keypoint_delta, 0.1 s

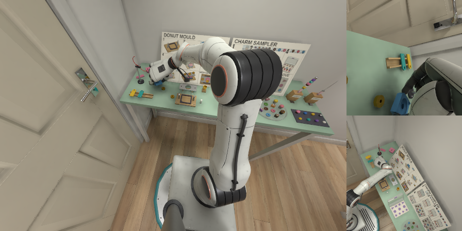R -105 537 632, -20 84 51, -92 1 -38, 30, tips 21 30 176, 22 102 178, 9 62 95, -14 58 85, -30 58 76. Base. Camera 584, 0 83 55, 100 0 0

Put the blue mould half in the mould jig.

R518478472493500495519500509t501519496i502481496m500500496r499501496l500501497 B500500500
